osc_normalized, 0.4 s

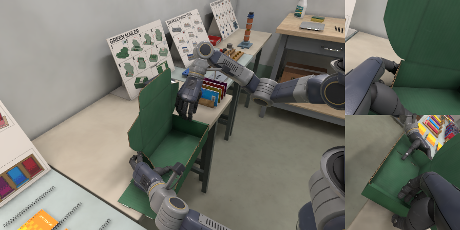R 515 -137 890, 0 -3 -100, -6 100 -3, 34, tips 15 24 125, 21 73 127, 3 74 127, -13 69 121, -28 72 109. L 536 96 823, 30 -83 -47, -95 -20 -24, 96, tips 21 13 123, 24 -106 124, 6 -106 125, -10 -40 66, -23 -38 59. Base. Camera 211 515 1402, 42 -69 -59, -86 -52 0

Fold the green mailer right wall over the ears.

[-0.096, 0.226, 0.143, 0.013, -0.001, -0.350, 0.36, 0.000, 0.000, 0.000, 0.000, -0.042, -0.009, 0.003, -0.029, -0.007, 0.000, 0.000, 0.000, 0.000, 0.000, 0.000, -0.002, 0.000, 0.001, 0.000, 0.000, 0.000, -1.00, -0.002, 0.008, -0.004, -0.008, -0.004, -0.007, 0.000, 0.000, 0.000, 0.000, 0.000, 0.000, 0.000, -0.006, 0.001, 0.000, 0.000, 0.000]
